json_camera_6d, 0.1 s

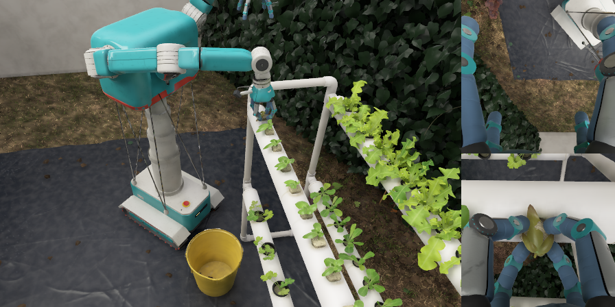R 118 -138 1228, 9 76 64, 56 -57 59, 26, tips 0 -20 122, 16 0 122, 0 20 121, -20 0 121. L 94 -553 1319, -1 75 67, -57 55 -62, 126, tips 0 73 123, 73 0 123, 0 -73 123, -73 0 123. Camera 1750, 1 -74 -67
{"right": {"position": [0.118, -0.138, 1.228], "rotation": [-0.821, -0.306, 0.482, 0.563, -0.573, 0.595], "gripper": 0.026, "thumb": [0.000, -0.020, 0.122], "index": [0.016, 0.000, 0.122], "middle": [0.000, 0.020, 0.121], "ring": [-0.020, 0.000, 0.121]}, "left": {"position": [0.094, -0.553, 1.319], "rotation": [0.823, 0.381, -0.421, -0.568, 0.546, -0.616], "gripper": 0.126, "thumb": [0.000, 0.073, 0.123], "index": [0.073, 0.000, 0.123], "middle": [0.000, -0.073, 0.123], "ring": [-0.073, 0.000, 0.123]}}

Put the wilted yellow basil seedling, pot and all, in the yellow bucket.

{"right": {"position": [0.118, -0.138, 1.228], "rotation": [-0.820, -0.306, 0.483, 0.564, -0.574, 0.594], "gripper": 0.011, "thumb": [0.000, -0.015, 0.120], "index": [0.003, 0.000, 0.117], "middle": [0.000, 0.012, 0.118], "ring": [-0.013, 0.000, 0.118]}, "left": {"position": [0.095, -0.553, 1.319], "rotation": [0.823, 0.382, -0.421, -0.568, 0.546, -0.616], "gripper": 0.126, "thumb": [0.000, 0.073, 0.123], "index": [0.073, 0.000, 0.123], "middle": [0.000, -0.073, 0.123], "ring": [-0.073, 0.000, 0.123]}}
